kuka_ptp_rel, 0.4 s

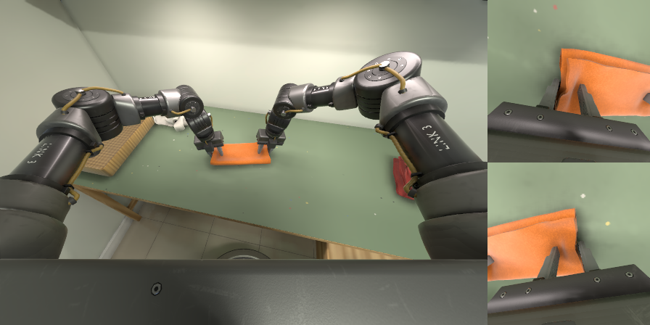R joints 95 9 -126 75 -46 15 -24, 604 -95 798, 4 17 -98, 8 -98 -17, 37. L joints 84 19 -101 79 -66 -2 -26, 587 126 798, 7 -16 -98, 7 -98 17, 37. Torso joints 695. Base. Head 0 54. Camera 122 0 1381, 58 0 -81, 0 -100 0

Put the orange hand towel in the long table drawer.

R: PTP_REL {A1 -0.90, A2 1.53, A3 1.23, A4 0.06, A5 2.15, A6 0.88, A7 -0.95}
R: GRIP(27.0)
L: PTP_REL {A1 -0.96, A2 1.44, A3 1.21, A4 0.50, A5 2.40, A6 0.93, A7 -1.34}
L: GRIP(27.5)
